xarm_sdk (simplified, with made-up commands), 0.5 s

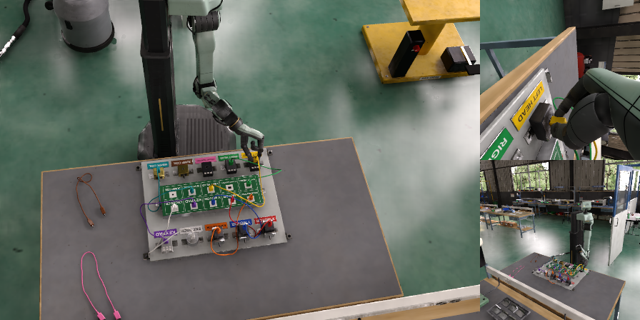R 302 -447 855, 12 -72 -69, 99 17 0, 1, tips 18 43 147, 21 73 151, 8 54 76, -14 51 68. Base. Camera 49 -1500 2754, 9 48 -87, 100 -4 8
arm.set_servo_cartesian([302.3, -446.6, 855.5, -179.7, 46.6, 99.9])
arm.set_gripper_position(7)
arm.move_thumb(18.1, 43.4, 147.0)
arm.move_index(21.2, 73.0, 150.6)
arm.move_middle(8.3, 53.8, 76.3)
arm.move_ring(-13.7, 51.4, 67.5)
base.move(0.0, 0.0, 0.0)

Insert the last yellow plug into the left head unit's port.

arm.set_servo_cartesian([296.9, -451.0, 841.5, -179.0, 45.8, 100.0])
arm.set_gripper_position(0)
arm.move_thumb(23.3, 74.8, 132.7)
arm.move_index(28.9, 34.6, 132.4)
arm.move_middle(8.1, 53.1, 76.0)
arm.move_ring(-13.6, 50.6, 68.1)
